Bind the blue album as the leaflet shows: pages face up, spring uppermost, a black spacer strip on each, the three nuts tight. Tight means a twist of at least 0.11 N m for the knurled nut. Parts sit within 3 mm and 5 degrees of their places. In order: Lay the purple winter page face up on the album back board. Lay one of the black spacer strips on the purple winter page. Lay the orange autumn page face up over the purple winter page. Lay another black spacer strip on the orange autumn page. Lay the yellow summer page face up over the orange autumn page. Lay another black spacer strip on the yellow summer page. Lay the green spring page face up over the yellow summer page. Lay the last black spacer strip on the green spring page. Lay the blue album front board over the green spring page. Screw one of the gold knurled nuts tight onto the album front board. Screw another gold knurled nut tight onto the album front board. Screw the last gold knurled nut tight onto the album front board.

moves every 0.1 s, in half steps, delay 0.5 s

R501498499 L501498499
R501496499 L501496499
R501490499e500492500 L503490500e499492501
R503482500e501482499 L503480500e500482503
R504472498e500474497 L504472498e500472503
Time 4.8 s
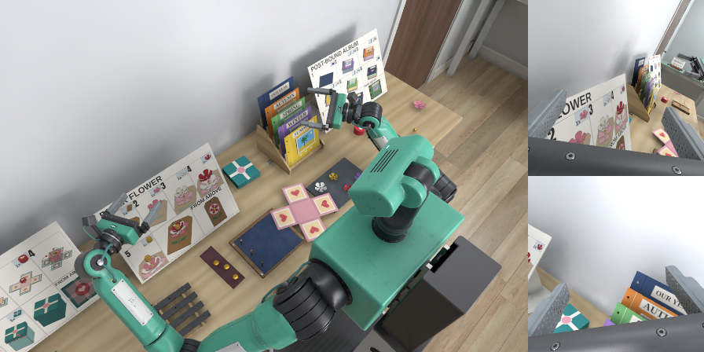C554 R540734490404507529524460588110e650800458 L418737399540508591591481462110e452791302

R504466498e499468499 L503466497e500466500
R501458499e499460501 L501458499e499460501
R501450499e497454506 L501450499e497454503
R501444499e493450510 L503442500e494450503
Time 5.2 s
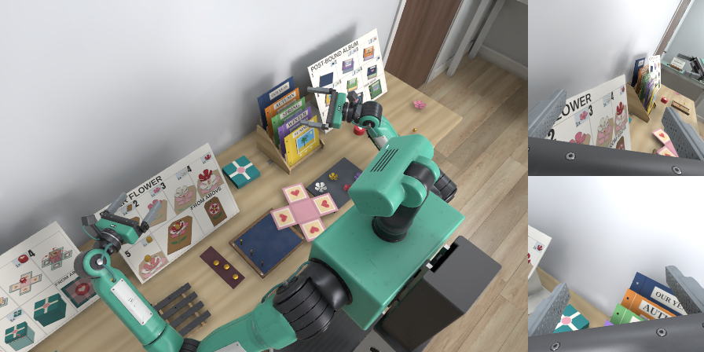C554 R539733490404507529524460588110e650800459 L418737399540508591590481462110e452790302

R501446499e495452509 L504444498e494450503
R501454499e497456503 L503452497e497456503
R504456498e500458500 L501456499e500458503
R504456498e499458499 L501456499e500458503
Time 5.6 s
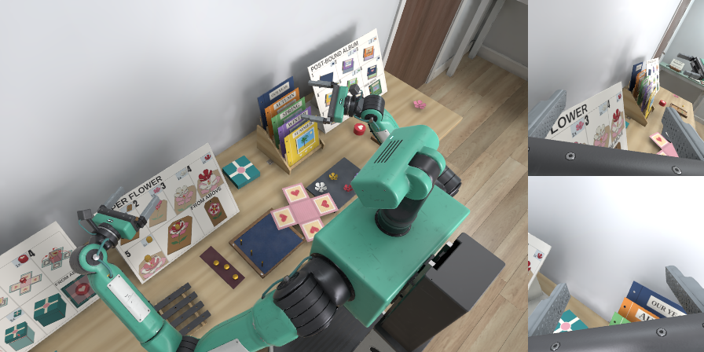C554 R540726490404507529524460588110e650793459 L418730399540508591591481462110e452783302

R503454500e497458500 L503454500e500456503
R501456499e499458499 L501456499e501456501
R501456499e500456500 L501456499e499456501
R503458497e500458500 L503456497e500458503
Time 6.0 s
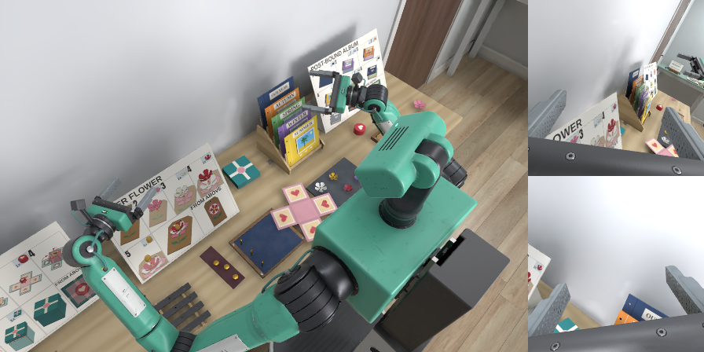C554 R539715490404507529524460588110e649783460 L418718399540508591590481462110e451773302

R503454500e497456503 L504452498e499456501
R503456500e497458500 L503454500e499456501
R501458499e499458499 L503458500e500458503
R503454497e500456500 L501456499e500456503
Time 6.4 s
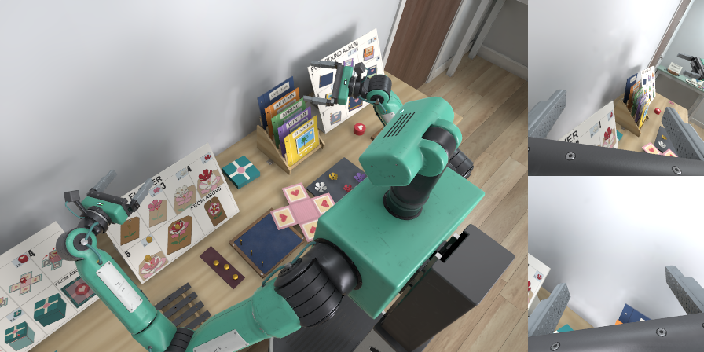C554 R540706490404507529524460588110e649774460 L418710399540508591591481462110e451764302

R503452497e499454501 L503452497e499454501
R504454498e497456500 L503454497e499454501
R503456500e497458500 L504454498e500456503
R501454499e499456501 L503454500e499456504
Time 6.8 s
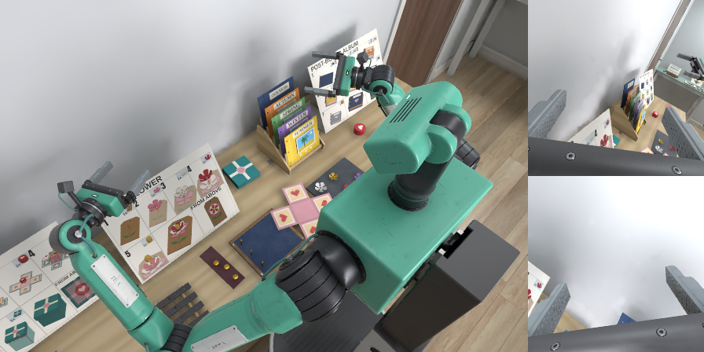C554 R540697490404507529524460588110e649765460 L418700399540508591591481462110e451755302

R501452499e499454501 L501452499e499454504
R503456497e499456499 L501456499e500456503
R504454498e499456501 L503454497e499456501
R504456498e499458501 L504454498e499456501
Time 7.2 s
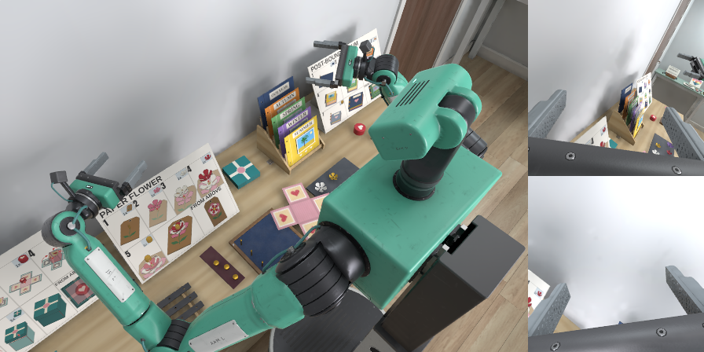C554 R540688490404507529524460588110e649756460 L418692399540508591591481462110e451746302

R503456500e499458501 L503454500e497456503
R501458499e497458500 L503458500e500458503
R501456499e497458500 L501458499e500458503
R503454497e497456500 L503454497e500456503
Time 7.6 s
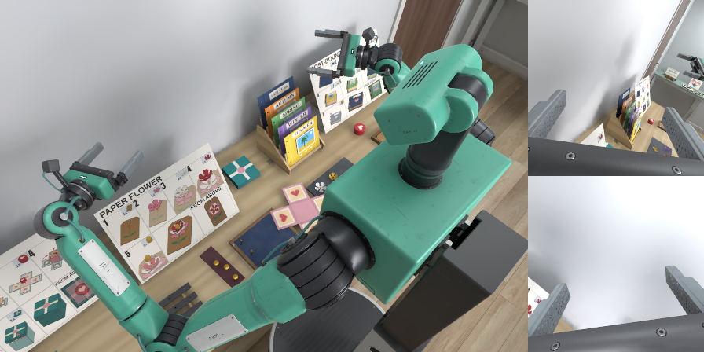C554 R540678490404507529524460588110e649746460 L418681399540508591591481462110e451737302

R504456498e500456497 L503456497e500456503
R504464498e501460493 L504462498e503460503
R503472500e503468491 L503470500e504466501
R501480499e501478496 L503480500e501476501
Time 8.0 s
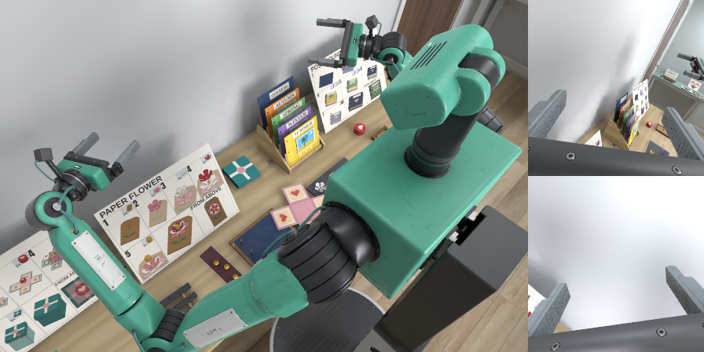C554 R540670490404507529524460588110e649737460 L418673400540508591591481462110e451728302

R501488499e500490500 L501490499
hold
hold
hold
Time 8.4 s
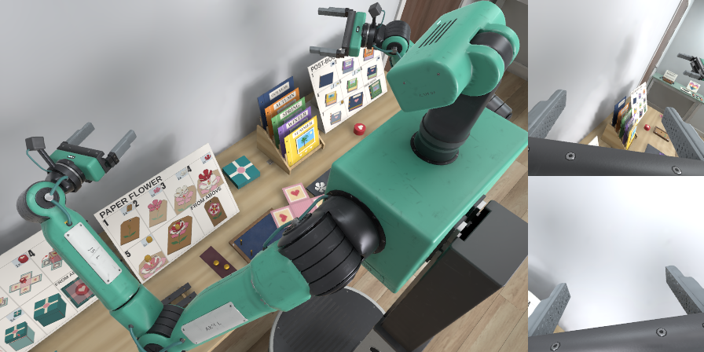C554 R540662490404507529524460588110e650729459 L418665399540508591591481462110e451719302

hold
B500499501
B497491506
L504496498 B491478516
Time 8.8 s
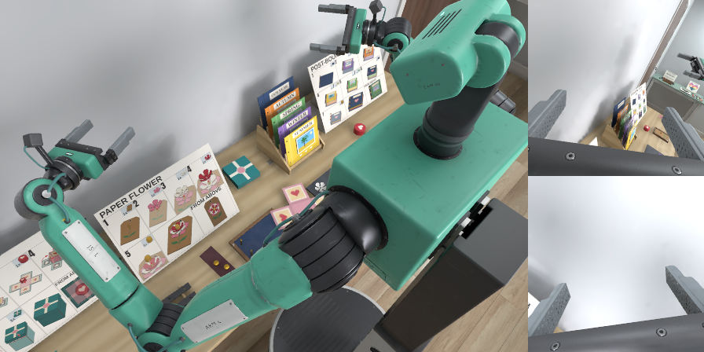C554 R539659490404507529524460588110e650726458 L418663399540508591590481462110e452716302

B486463526
B483453533
B481445538
B479443540
B481447537
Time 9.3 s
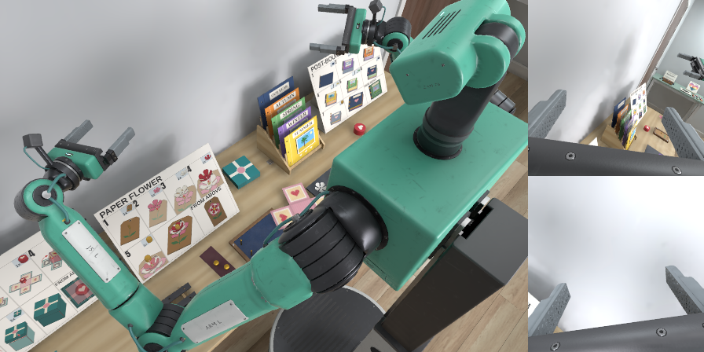C554 R539659490404507528523460589110e650726459 L418663399539507592591480463110e453716302

B484456531
B488467524
B493482514
hold
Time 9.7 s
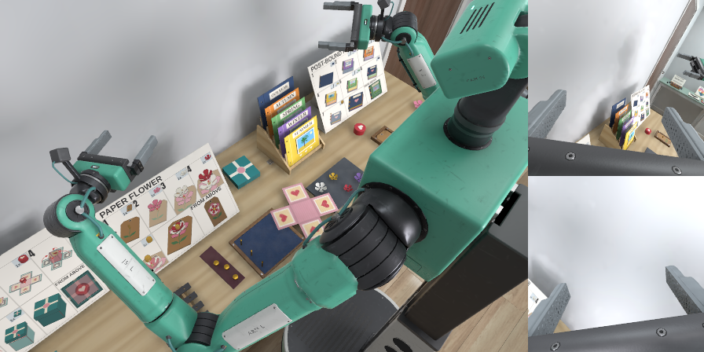C554 R546659492402507519515460590110e659725472 L434662391531508595594481471110e476716297

hold
hold
hold
hold
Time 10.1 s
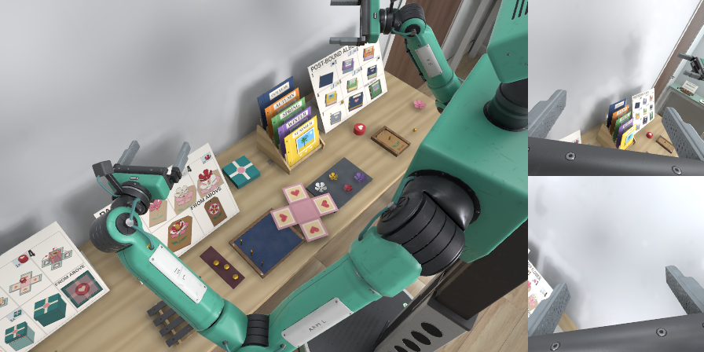C554 R551659497401507510507460591110e664726486 L449662385522508597596481480110e499716295

hold
hold
hold
hold
